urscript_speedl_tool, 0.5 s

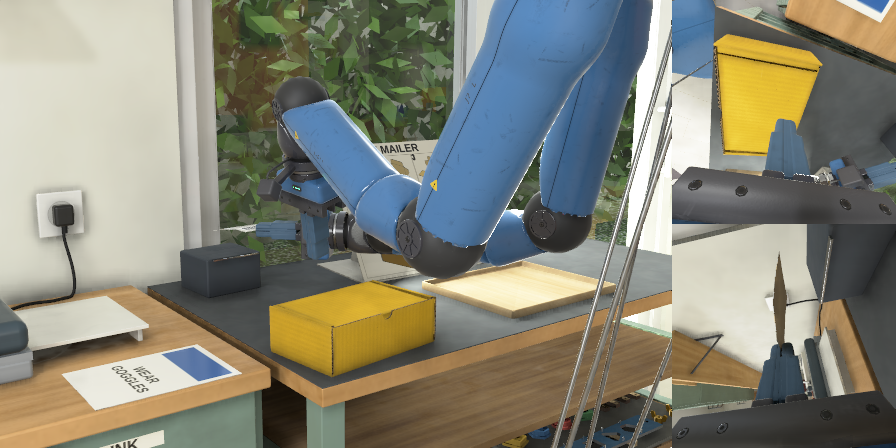R -131 280 1377, -98 1 19, 1 100 -1, 0. L -29 259 1134, 8 96 27, -68 -14 72, 0. Base. Camera 1283, 0 19 98, 100 1 0

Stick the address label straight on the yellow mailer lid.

speedl(in_tool([-0.139, 0.002, -0.169, -0.02, -0.02, 0.02]), a=5) # right
rq_move(255) # right
speedl(in_tool([0.000, 0.000, 0.000, 0.00, 0.00, 0.00]), a=5) # left
rq_move(255) # left
set_base([0.000, 0.000, 0.000])
